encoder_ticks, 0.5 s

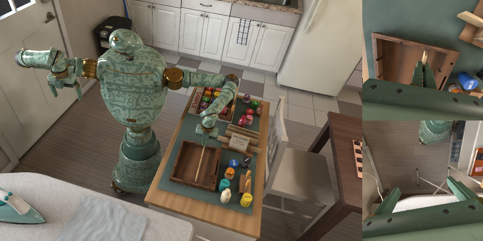R joints 135 56 -89 118 -107 139 -165, 331 -245 337, 0 0 -100, 0 100 0, 110. L joints 73 98 -72 125 121 -103 51, 317 452 94, 1 2 -100, 15 99 2, 4. Torso joints 361. Base. Camera 1227 354 1149, -71 -3 -70, -11 99 6
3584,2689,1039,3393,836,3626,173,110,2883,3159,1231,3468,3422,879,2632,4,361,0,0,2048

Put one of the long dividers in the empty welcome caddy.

3584,2689,1039,3393,836,3626,173,110,2874,3157,1220,3469,3396,902,2627,0,361,0,0,2048
